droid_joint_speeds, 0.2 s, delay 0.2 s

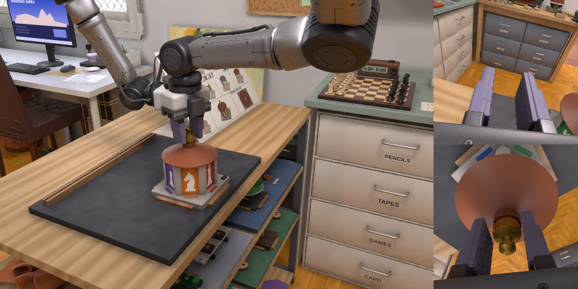R joints 45 -3 -100 84 45 -80 19, 296 132 162, 0 0 -100, 97 -25 0, 34. L joints 52 42 -124 67 -131 -66 11, 442 228 186, 37 -93 0, -93 -37 0, 26. Torso joints 672. Base. Camera -287 -407 513, 71 56 -43, 61 -79 -2

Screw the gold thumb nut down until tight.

[0.30, -0.09, -0.37, 0.00, 0.29, 0.29, -1.75, 0.64, 0.00, 0.00, 0.00, -0.01, 0.00, 0.00, 0.00, 0.73, 0.001, 0.000, 0.000, 0.00]
